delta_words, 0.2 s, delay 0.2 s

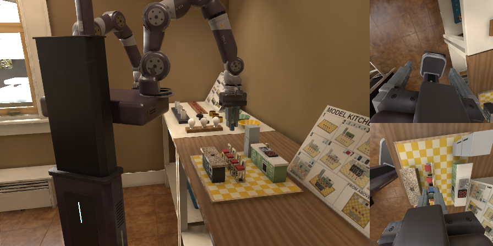R 179 294 990, 0 100 0, 97 0 25, 16. L -246 330 1443, 0 100 0, 94 0 -34, 94. Base. Camera 493, -1 28 96, 100 2 0

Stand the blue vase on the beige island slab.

R left 69 down 60 near 48 tipnear 1 cw 4 tipleft 1 close 9 L right 0 B500500500
